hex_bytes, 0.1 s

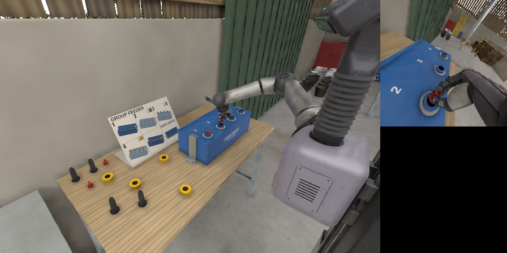R 185 506 962, -18 95 27, 83 0 56, 9, tips 12 26 104, 20 48 106, 6 47 105, -8 35 51. Base. Camera 713, 0 50 86, 100 0 0

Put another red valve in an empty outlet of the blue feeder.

7F17F68167E87E7807FFF800800800800800800800800800800800800800800800
